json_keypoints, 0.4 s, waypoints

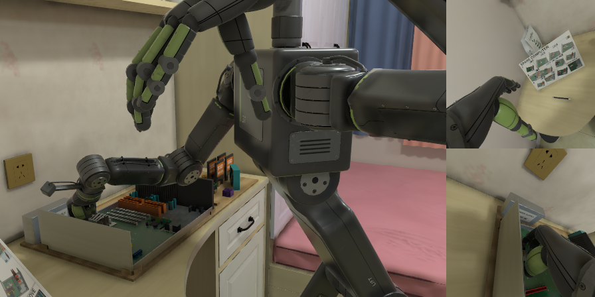R 501 -224 57, 0 0 -100, 41 -91 0, 12, tips 7 29 123, 16 68 126, 7 45 63, -10 42 56, -22 42 51. L 284 430 473, 0 -2 -100, -100 0 0, 96, tips 15 12 123, 21 -106 124, 4 -106 125, -13 -107 122, -28 -104 102. Base. Camera 357 795 531, -23 -94 -25, -97 24 -1
{"right": {"points": [500.6, -224.3, 177.2, 494.4, -209.7, 57.2, 507.7, -239.2, 57.3], "thumb": [6.6, 28.9, 122.9], "index": [16.3, 67.9, 125.7], "middle": [6.5, 44.6, 62.9], "ring": [-9.7, 41.8, 56.2], "little": [-22.0, 41.8, 51.1]}, "left": {"points": [284.2, 432.0, 593.0, 226.4, 429.8, 473.0, 342.4, 430.1, 473.1], "thumb": [15.1, 12.0, 123.1], "index": [21.1, -105.7, 124.2], "middle": [4.0, -106.2, 125.3], "ring": [-12.5, -106.9, 121.5], "little": [-28.1, -104.4, 102.2]}, "base": [0.0, 0.0, 0.000]}

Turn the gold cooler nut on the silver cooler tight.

{"right": {"points": [500.0, -225.0, 177.2, 491.1, -207.4, 57.2, 511.0, -241.5, 57.2], "thumb": [13.9, 22.5, 124.4], "index": [15.2, 70.8, 125.5], "middle": [6.5, 43.3, 72.8], "ring": [-9.7, 40.5, 63.8], "little": [-21.2, 39.9, 57.1]}, "left": {"points": [283.7, 431.9, 594.0, 225.8, 429.7, 473.9, 341.8, 430.0, 474.1]}, "base": [0.3, 0.3, 0.000]}
